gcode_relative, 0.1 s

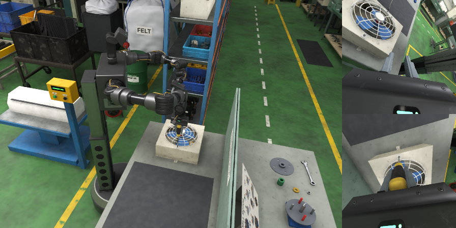R 476 -313 261, 0 0 -100, -93 36 0, 29. L 493 101 280, -39 -75 -54, -89 15 43, 30. Base. Camera 227 -1582 1363, 12 79 -60, 99 -12 4

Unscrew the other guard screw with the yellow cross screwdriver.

T1 G91 G1 X0.1 Y0.1 Z-1.6 A0.0 B0.0 C-10.1 S0.0
